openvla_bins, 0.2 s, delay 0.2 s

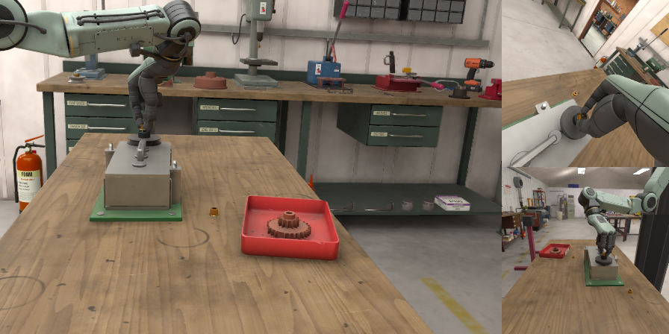R -249 -105 1188, -6 96 27, -62 -24 75, 5, tips 20 39 149, 21 73 150, 8 53 89, -13 48 80. Base. Camera 364, 6 -96 -26

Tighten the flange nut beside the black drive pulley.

128 128 128 124 174 141 0 128 134 125 129 122 125 128 128 125 128 128 125 128 128 128
